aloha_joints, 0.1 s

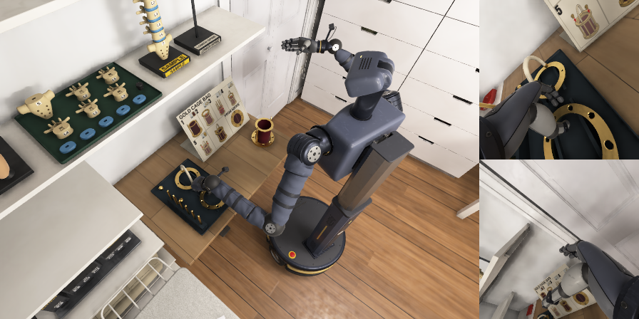R joints 47 43 -25 102 -89 44 -111, 600 -123 1273, 1 100 -4, 100 -1 -9, 96, tips 15 -12 123, 21 106 124, 4 106 125, -13 107 122, -28 104 102. L joints -28 34 39 105 46 -64 -4, 336 555 844, -5 -2 -100, -95 -30 5, 40, tips 15 -19 124, 24 -74 125, 6 -74 125, -10 -40 67, -21 -39 60. Torso joints 759. Base. Camera -313 752 2058, 48 -30 -82, -53 -85 0
[-0.491, 0.589, 0.676, 1.841, 0.796, -1.116, -0.071, 0.42, 0.015, -0.019, 0.124, 0.024, -0.074, 0.125, 0.006, -0.074, 0.125, -0.010, -0.040, 0.067, -0.021, -0.039, 0.060, 0.829, 0.748, -0.435, 1.786, -1.549, 0.760, -1.937, 1.00, 0.015, -0.012, 0.123, 0.021, 0.106, 0.124, 0.004, 0.106, 0.125, -0.013, 0.107, 0.122, -0.028, 0.104, 0.102, 0.759, 0.000, 0.000, 0.000]

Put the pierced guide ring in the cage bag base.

[-0.491, 0.589, 0.677, 1.841, 0.796, -1.116, -0.071, 0.37, 0.015, -0.023, 0.124, 0.024, -0.070, 0.125, 0.006, -0.071, 0.125, -0.010, -0.040, 0.066, -0.021, -0.039, 0.060, 0.829, 0.748, -0.435, 1.786, -1.549, 0.759, -1.937, 1.00, 0.015, -0.012, 0.123, 0.021, 0.106, 0.124, 0.004, 0.106, 0.125, -0.013, 0.107, 0.122, -0.028, 0.104, 0.102, 0.759, 0.000, 0.000, 0.000]
